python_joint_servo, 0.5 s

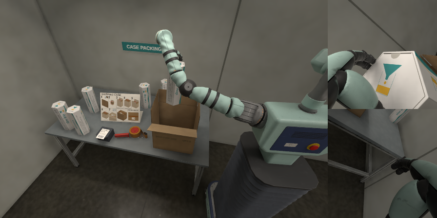R joints -5 76 -26 128 79 -46 1, 284 -277 307, 0 0 -100, 64 77 0, 81, tips 13 -31 89, 18 110 90, 4 111 91. L joints 56 96 -4 53 163 -150 16, 322 599 754, 0 0 -100, -83 56 0, 81, tips 13 14 101, 18 -99 97, 4 -98 99. Torso joints 449. Base. Camera -594 582 1157, 76 7 -64, 10 -100 0
right.servo_j([-0.083, 1.334, -0.452, 2.238, 1.374, -0.802, 0.015])
right.gripper.move(0.081)
right.move_thumb(0.013, -0.031, 0.089)
right.move_index(0.018, 0.110, 0.090)
right.move_middle(0.004, 0.111, 0.091)
left.servo_j([0.976, 1.678, -0.076, 0.926, 2.852, -2.613, 0.281])
left.gripper.move(0.081)
left.move_thumb(0.013, 0.014, 0.101)
left.move_index(0.018, -0.099, 0.097)
left.move_middle(0.004, -0.098, 0.099)
torso.move(0.449)
base.move(0.000, 0.000, 0.000)

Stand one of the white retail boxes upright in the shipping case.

right.servo_j([-0.094, 1.339, -0.447, 2.244, 1.368, -0.795, 0.015])
right.move_thumb(0.013, -0.031, 0.088)
left.servo_j([0.960, 1.689, -0.067, 0.933, 2.864, -2.608, 0.280])
left.move_thumb(0.014, -0.009, 0.105)
left.move_index(0.017, -0.085, 0.102)
left.move_middle(0.004, -0.089, 0.101)
base.move(-0.003, 0.000, 0.000)
